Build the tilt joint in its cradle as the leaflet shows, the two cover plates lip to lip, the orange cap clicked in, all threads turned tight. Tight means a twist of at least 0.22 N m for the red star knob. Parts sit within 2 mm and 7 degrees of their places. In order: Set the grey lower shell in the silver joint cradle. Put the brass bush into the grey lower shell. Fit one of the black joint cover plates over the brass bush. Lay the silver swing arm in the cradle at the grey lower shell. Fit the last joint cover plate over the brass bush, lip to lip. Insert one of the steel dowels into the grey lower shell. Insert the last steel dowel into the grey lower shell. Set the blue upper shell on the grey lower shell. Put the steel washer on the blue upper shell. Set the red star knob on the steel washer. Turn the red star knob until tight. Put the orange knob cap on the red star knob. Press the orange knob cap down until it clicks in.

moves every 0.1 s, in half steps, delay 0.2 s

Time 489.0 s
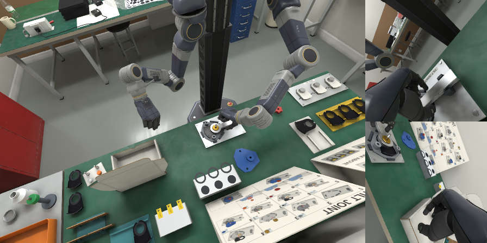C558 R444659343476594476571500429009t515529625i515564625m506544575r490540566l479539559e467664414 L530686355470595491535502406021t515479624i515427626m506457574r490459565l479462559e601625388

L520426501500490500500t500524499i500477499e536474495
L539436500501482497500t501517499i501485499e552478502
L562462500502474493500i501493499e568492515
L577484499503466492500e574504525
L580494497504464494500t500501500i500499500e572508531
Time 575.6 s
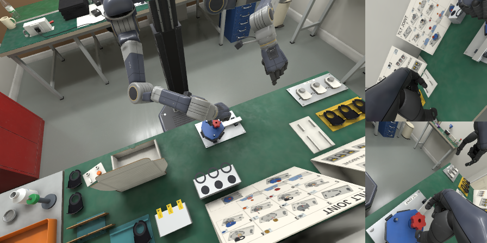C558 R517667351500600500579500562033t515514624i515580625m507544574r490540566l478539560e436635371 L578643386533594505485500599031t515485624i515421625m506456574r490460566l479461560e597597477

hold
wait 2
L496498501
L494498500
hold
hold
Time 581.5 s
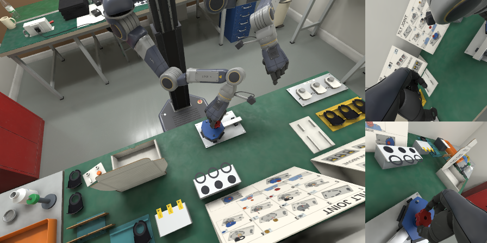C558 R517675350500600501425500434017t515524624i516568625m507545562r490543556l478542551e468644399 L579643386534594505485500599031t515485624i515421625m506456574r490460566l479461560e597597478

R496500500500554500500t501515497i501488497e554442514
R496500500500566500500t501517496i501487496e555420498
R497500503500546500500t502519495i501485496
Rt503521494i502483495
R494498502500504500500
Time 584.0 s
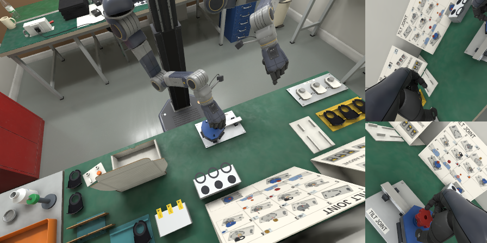C558 R517675350499600500567500426030t515516624i515578625m506544574r491540565l479539559e449662413 L579643386534594505485500599031t515485624i515421625m506456574r490460566l479461560e597597478

R498500501500394500500
R498498501502394499500r500500501
R498498501501396497500
R496498501501396497500
R496498501500396500500
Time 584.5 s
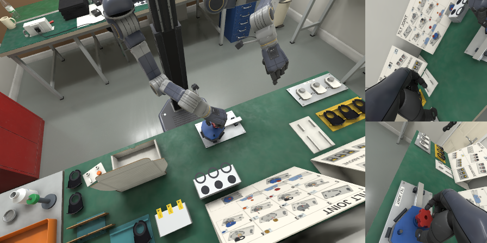C558 R517675350499600500599501515030t515516624i515578625m506544574r490540566l479539559e451655398 L579643386534594505485500599031t515485624i515421625m506456574r490460566l479461560e597597478

R498496501500398500500
R498498501500406500500
R496498501500422500500
R494498502500454500500
hold
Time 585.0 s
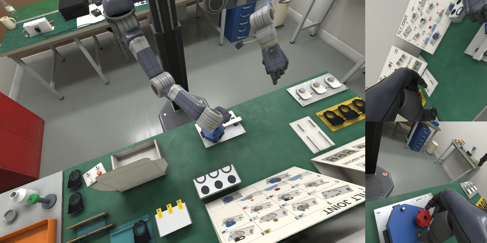C558 R517675350500600500545500589030t515516624i515578625m506544574r490540566l479539559e460634381 L579643386534594505485500599031t515485624i515421625m506456574r490460566l479461560e597597478

hold
hold
hold
R499500503
R499502503
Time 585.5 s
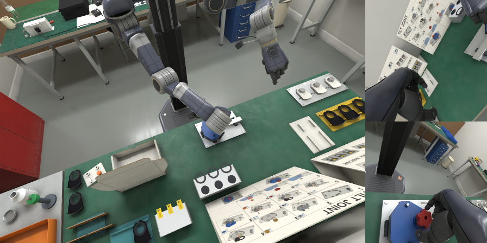C558 R517674350499600500526500596030t515516624i515578625m506544574r490540566l479539559e463628379 L579643386534594505485500599031t515485624i515421625m506456574r490460566l479461560e597597478

hold
hold
R497498503
hold
R497498503499496498500
R498498501499478498500
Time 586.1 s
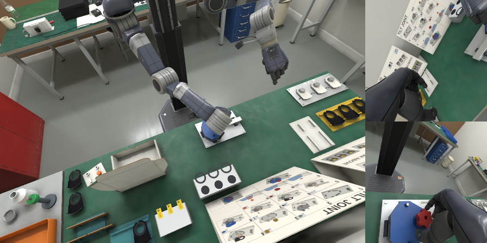C558 R517675350499600500527500596030t515516624i515578625m506544574r490540566l479539559e463628379 L579643386534594505485500599031t515485624i515421625m506456574r490460566l479461560e597597478

R498498501500460500500
R497498503500470500500
hold
hold
hold
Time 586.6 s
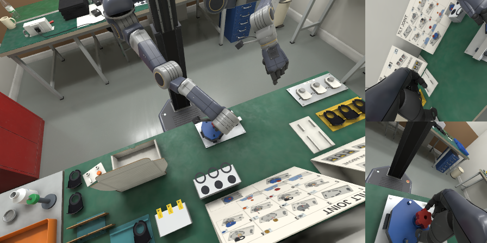C558 R518675350500600500507500600030t515516624i515578625m506544574r490540566l479539559e468619377 L579643386534594505485500599031t515485624i515421625m506456574r490460566l479461560e597597478

hold
hold
R495496504
hold
hold
hold
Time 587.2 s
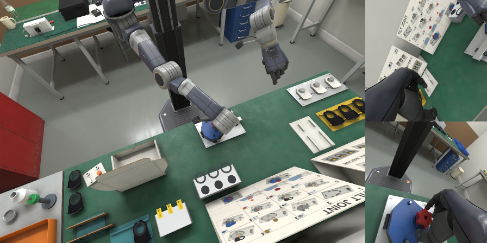C558 R517675350500600500507500600030t515516624i515578625m506544574r490540566l479539559e468620378 L579643386534594505485500599031t515485624i515421625m506456574r490460566l479461560e597597478

R497500503500508500500t500505500i500495500
R497502503500518500500
R495500504500534500500t500505500i500495500
R494498502500550500500t500504500i500496500
R496500501500572500500t500504500i500496500
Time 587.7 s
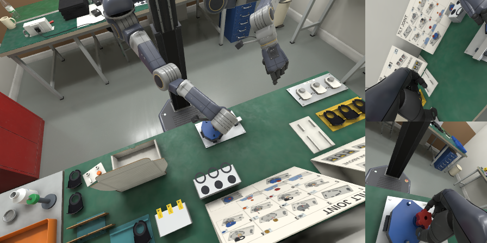C558 R517675350500600500513500599024t515519624i515574625m506544574r490540566l479539559e466623378 L579643386534594505485500599031t515485624i515421625m506456574r490460566l479461560e597597478

R497500503500590500500t501499500i500498500
R497500503500598500500t501506499i500494499m500500499r500500499
R496500501500602500500t502514497i501487497m500500497r500500497l500501498
R496498501499604498500t503521495i503481495l501500497e474570572
R499498503499604498500m500500497r500500497l501501497
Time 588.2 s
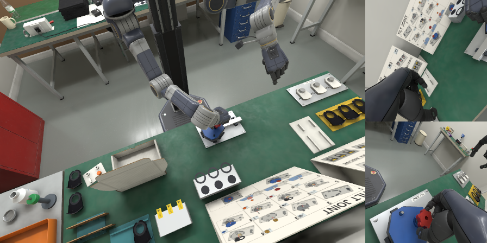C558 R517675350499600500574501567022t514521624i515571625m506544574r490540566l479539559e455645387 L579643386534594505485500599031t515485624i515421625m506456574r490460566l479461560e597597478

R499498503500602500500t502519495i502480494m500500497r500500497l501501498
R499498503500602500500m500500497l500500498
R499498503500602500500i502479494m500500497r499500497l500500498
R498498501498602501500t502517496m500500497l500500498
R498498501499604503500i503480495m500500497r500500497l500501498
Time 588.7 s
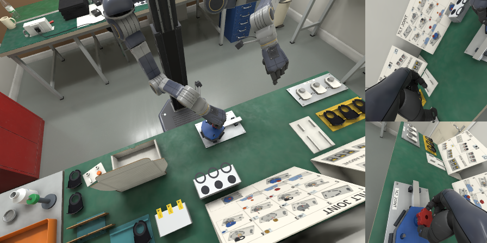C558 R517675350500600500597500476016t514525624i515570625m507544569r491540561l479540555e448660406 L579643386534594505485500599031t515485624i515421625m506456574r490460566l479461560e597597478

R497498503501604502500
R497498503500602500500i503480494m500500497r500501498l500501498
R498500501499602503500
R498500501499604503500
R499498503499604503500t500515496m500501499r500501499l500501499
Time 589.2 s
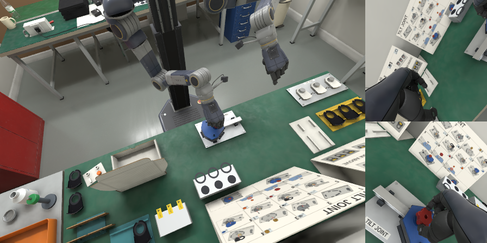C558 R517675350501600501536500407015t516527624i515570625m507544565r490541558l479541552e451662415 L579643386534594505485500599031t515485624i515421625m506456574r490460566l479461560e597597478

R498498501501604502500
R496498501500604500500
R496498501498604501500r499501499
R496498501500602500500
R496498501500592500500
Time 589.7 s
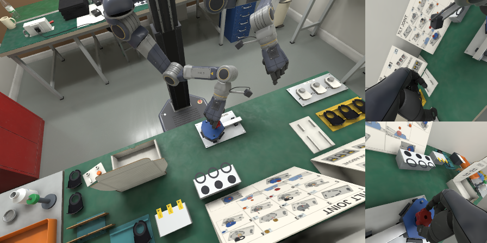C558 R517675350500600500443500418016t516525624i516568625m507545562r490542556l478542551e470650412 L579643386534594505485500599031t515485624i515421625m506456574r490460566l479461560e597597478

R496498501500578500500
R497498503498548501500
R495498504498518501500
hold
Rt500518495r500501500
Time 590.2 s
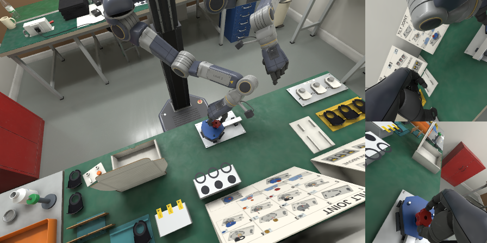C558 R517675350500600500402500480016t515525624i516568625m507545562r489542556l478542551e483630404 L579643386534594505485500599031t515485624i515421625m506456574r490460566l479461560e597597478

R497498503t500514496i501485496
R496498501502496499500t500505499i500494499r500500499
R496496501502492499500t500499500i500501500r500499500
R497496503500484500500t500498500i501502500
R497496503498472501500t500498500i501503500
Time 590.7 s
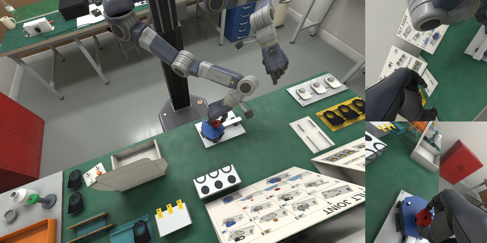C558 R517675350500600500402500481017t515524624i515568625m507545562r490543556l478542551e483630404 L579643386534594505485500599031t515485624i515421625m506456574r490460566l479461560e597597478

R496498501500454500500t499497500i500504500
R496500501500436500500t499494500i500507500m500499505r500499502l500499501e468562534
R496500501500416500500t499494500i499507500m500498507r500499506l501498505
R496500501500402500500m500498507r500499505l500498504
R499500503500396500500t500499500i499500500m500500506l501499506
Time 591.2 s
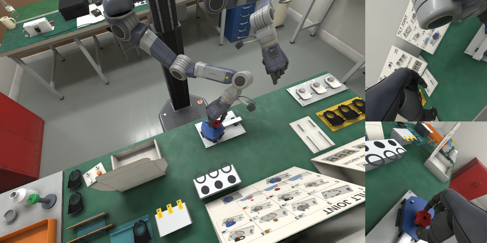C558 R517675350500600500414500448026t516518624i516574625m507544564r490542556l478542551e478640410 L579643386534594505485500599031t515485624i515421625m506456574r490460566l479461560e597597478

R498500501500396500500t500501500i500499500m500501505r500500502
R498498501500396500500r500500502l501500504
R496498501499396498500r500500502l500500502
R496498501499396498500r500500502
R496498501500396500500r500500502
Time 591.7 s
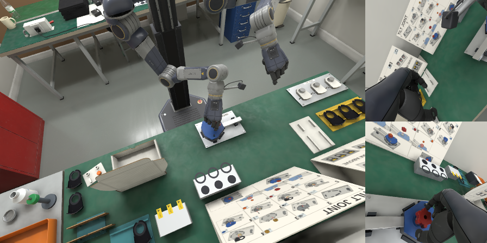C558 R517675350499600500483500401030t515516624i515578625m507543573r490541562l479539558e459658415 L579643386534594505485500599031t515485624i515421625m506456574r490460566l479461560e597597478

R498498501500396500500
R497500499502396499500r500500501
R497500499502396499500
R498498501500396500500
R496498501500396500500
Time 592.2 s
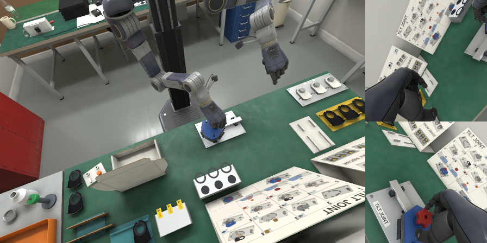C558 R517675351500600500573500431030t515516624i515578625m507544574r490541565l478539559e448662412 L579643386534594505485500599031t515485624i515421625m506456574r490460566l479461560e597597478

R496498501502396499500
R498498501502394499500e531444428
R498498501501394497500
R498498501501396497500
R496498500500398500500
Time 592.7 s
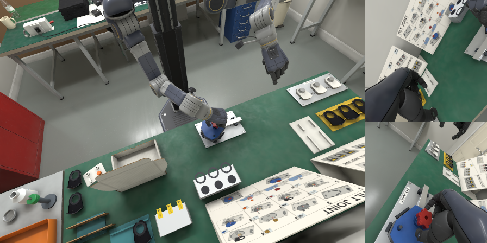C558 R517675350499600500595501532030t515516624i515578625m507544574r490541566l478539559e452653395 L579643386534594505485500599031t515485624i515421625m506456574r490460566l479461560e597597478

R496498501500406500500
R497498503500420500500
R497498503500450500500
hold
hold
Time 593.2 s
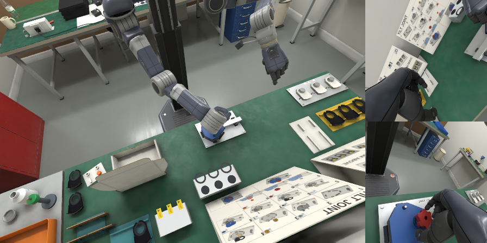C558 R517675350500600500540500591030t515516624i515578625m507544574r490541566l478539559e462631380 L579643386534594505485500599031t515485624i515421625m506456574r490460566l479461560e597597478

hold
hold
hold
R500500500
hold
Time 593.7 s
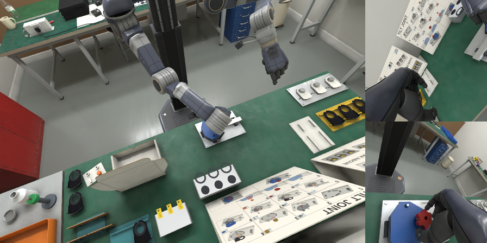C558 R517675350499600500527500596030t515516624i515578625m507544574r490541566l478539559e463628379 L579643386534594505485500599031t515485624i515421625m506456574r490460566l479461560e597597478

hold
hold
R497498503499506498500t500505500i500495500
R497500503499518498500
R496500501500534500500i500495500
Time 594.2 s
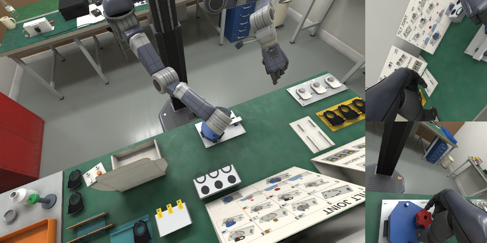C558 R517675350500600500527500596029t515516624i515577625m507544574r490541566l478539559e464628379 L579643386534594505485500599031t515485624i515421625m506456574r490460566l479461560e597597478

R496498501500552500500t500504500i500495500
R497498503500576500500t500504500
R499500503500596500500
R498500501500606500500t502511498i501490498m500500498r500500498l501500498
R496500501500608500500t502518495i502482495m500500497r500500497
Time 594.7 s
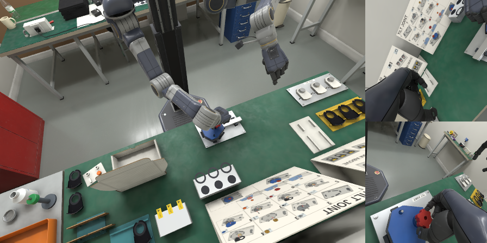C558 R517675350500600500570500571022t514521625i515572626m507544574r490541566l478539559e457641384 L579643386534594505485500599031t515485624i515421625m506456574r490460566l479461560e597597478

R496500501500608500500t502518495m500500497r500500497l501500497
R499498503500608500500t502516496i502483495m500500497r500500497
R499498503500608500500t502514497i502484496m500500497r500500497l500500498e488536571
R499498503498608501500i502485496m500500497r500500497l500500498
R499498503498608501500t502513498i502486497m500500497r500500497l500500498
